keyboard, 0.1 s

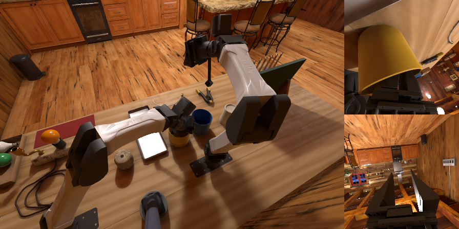R 78 338 595, -57 42 70, -76 4 -64, 45. L 35 584 400, 38 83 41, -1 -44 90, 3. Camera 641, 0 77 64, 100 0 0

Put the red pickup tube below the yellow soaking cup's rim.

L> w1 e1 x3
